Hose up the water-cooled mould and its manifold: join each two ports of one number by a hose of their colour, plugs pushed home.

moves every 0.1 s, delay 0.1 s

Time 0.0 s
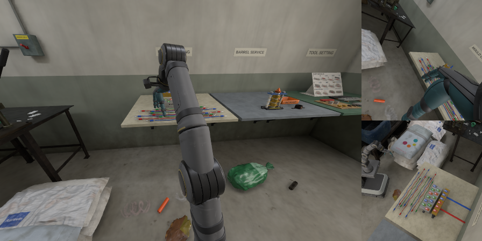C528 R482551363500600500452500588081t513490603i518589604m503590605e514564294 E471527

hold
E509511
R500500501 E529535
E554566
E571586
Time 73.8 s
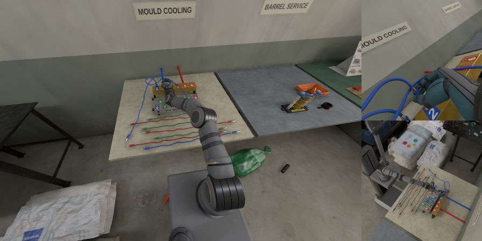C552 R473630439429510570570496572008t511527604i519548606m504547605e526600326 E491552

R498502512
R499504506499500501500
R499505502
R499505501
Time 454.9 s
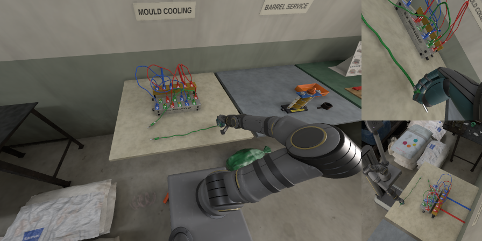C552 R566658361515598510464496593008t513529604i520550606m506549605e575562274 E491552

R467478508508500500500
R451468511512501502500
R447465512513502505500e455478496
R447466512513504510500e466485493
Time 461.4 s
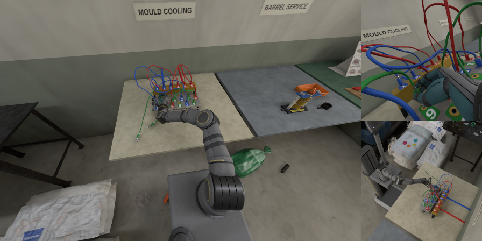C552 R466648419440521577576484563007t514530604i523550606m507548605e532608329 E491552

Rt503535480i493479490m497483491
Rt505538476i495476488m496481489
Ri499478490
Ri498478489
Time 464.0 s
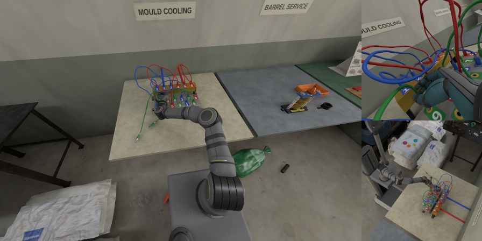C552 R465644419438522575577500563007t513528604i520547606m505548605e535605328 E491552

Rt500504500i500494499m500500499
Rt500505500i500493498m500500499
Rt499507499i499494498
Rt500512496i497494498m500494498
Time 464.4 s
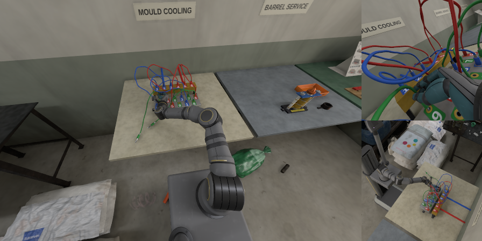C552 R465644419438522575577500563003t514529605i522543606m505547605e535605328 E491552

Rt502526488i494487494m499487494
Rt504538477i492480490m498481489
Rt505539476i493479489m498481489
Ri493479489
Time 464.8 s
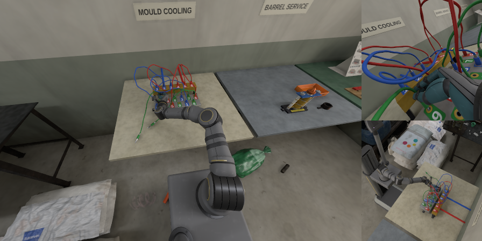C552 R465644419438522575577500564001t513531605i520543606m506545605e535605328 E491552

hold
R499502501m498481488
R499504502t506539476
R499507502
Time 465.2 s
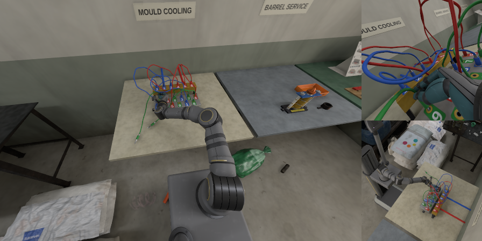C552 R465644419438522575577500563000t513531605i520542606m505545605e535605328 E491552

R499513502e499510501
R499519501e498512501
R499524501i492479489e498514501
R499527501m497480488e496513501
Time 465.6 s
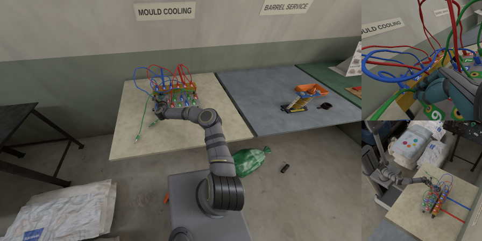C552 R465645420438521576577500563000t513531605i521542606m506545605e534607329 E491552

Re497512501
R498517502
hold
hold
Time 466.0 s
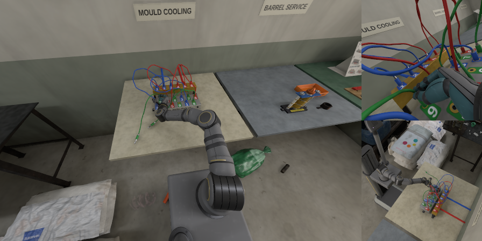C552 R465648420438520576577499563000t514531605i521542605m506545605e534609330 E491552

hold
hold
hold
hold
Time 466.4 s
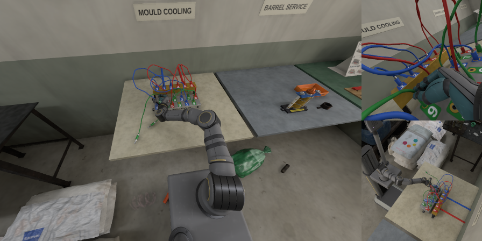C552 R465648420438520576577499563000t514531605i521541605m506545605e534609330 E491552

R498510502
R498505502
R498501502
R498498502
R498497502
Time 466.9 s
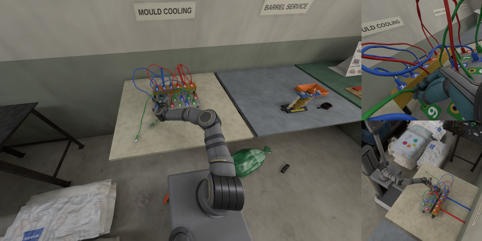C552 R466647419438522576577500563000t514531605i521541605m506545605e534608329 E491552

hold
hold
hold
R498499502
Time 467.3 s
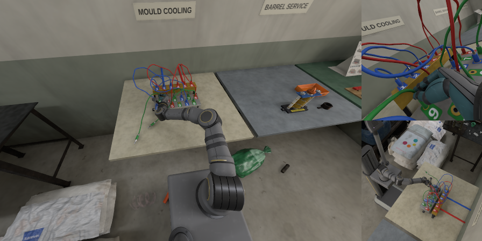C552 R466647419438523575577500563000t513531605i521542605m506545605e535607328 E491552

hold
Rt504535480i494483491m498484490
R499500501t501518492i498499499m499495496
Rt500498498i500510500m500507499
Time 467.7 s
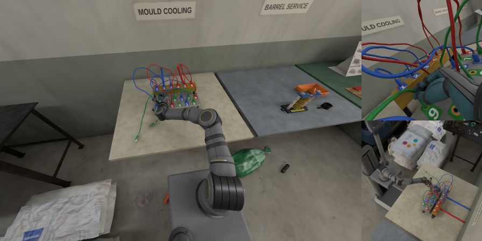C552 R466647419438523575577500563000t513531605i520542606m505545605e535607328 E491552

R500501502t500491500i500511500m500511500
R504499493t500489500i500514499m500511500
R510496478t500489501i500509500m500508501
R512492459t500496500i500504500
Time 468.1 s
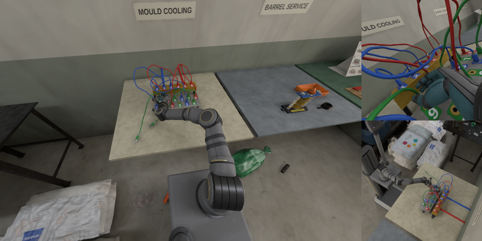C552 R466646418438523575577500563018t513524604i520554605m505555605e535607328 E491552

R511491445m500500501e527478495
R509491437500499498500t500502500m500499500
R507492435500497496500
R504495445500493492500
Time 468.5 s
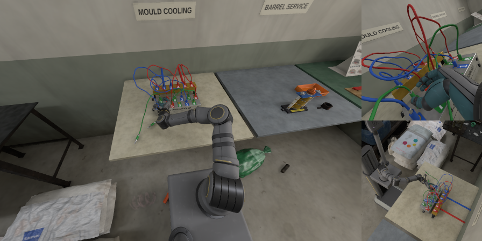C552 R470643399438523575577499564022t513522604i520556605m505557605e544599327 E491552

R501499461499489487500
R498502477499487484500
R496504488499485482500
R495505493499485482500
